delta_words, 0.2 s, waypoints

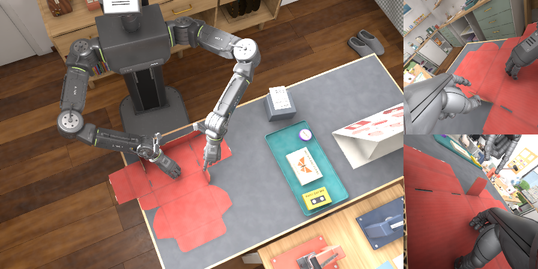R -100 1426 396, 1 100 -1, 87 -1 -50, 64, tips 11 1 104, 17 77 105, 3 78 105, -11 78 103, -23 79 90. L 58 1320 411, -5 99 9, 6 -8 99, 7, tips 25 -43 99, 21 -92 103, 5 -34 77, -8 -28 64, -18 -28 53. Base. Camera 1440, 2 93 36, 100 -3 0

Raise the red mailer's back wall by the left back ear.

R left 2 down 12 away 1 tipaway 0 close 1t501501500i500500500m501500500r500500500l500500501 L down 1 near 1 tipaway 0 open 74t489551505i496503501m498447528r498448540l494455538 B500500500
